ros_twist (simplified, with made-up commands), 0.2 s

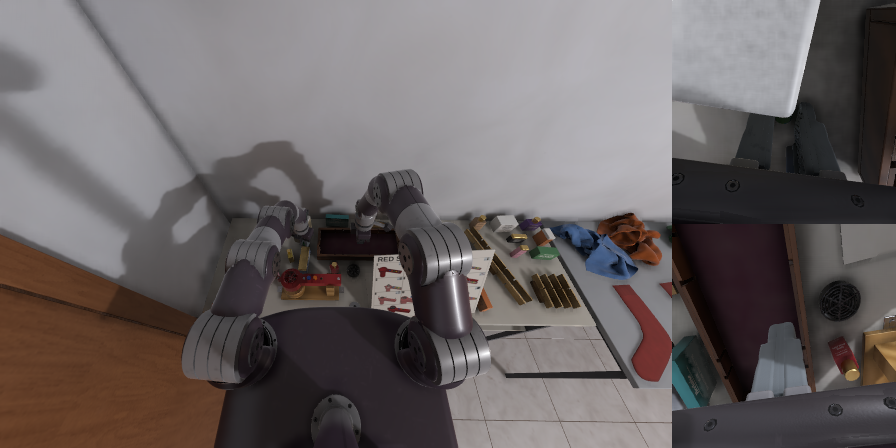R 486 -103 900, 0 0 -100, -100 1 0, 0. L 546 150 774, 1 0 -100, -36 -93 0, 22. Base. Head 0 56. Camera 16 0 1727, 56 0 -83, 0 -100 0

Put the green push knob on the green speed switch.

right_twist: {linear: {x: 0.000, y: 0.000, z: 0.000}, angular: {x: 0.00, y: 0.00, z: 0.00}}
right_gripper: {position: 0.000}
left_twist: {linear: {x: 0.001, y: 0.001, z: -0.003}, angular: {x: 0.00, y: 0.00, z: 0.00}}
left_gripper: {position: 0.010}
cmd_vel: {linear: {x: 0.000, y: 0.000}, angular: {z: 0.00}}
head: {pan: 0.00, tilt: 0.00}
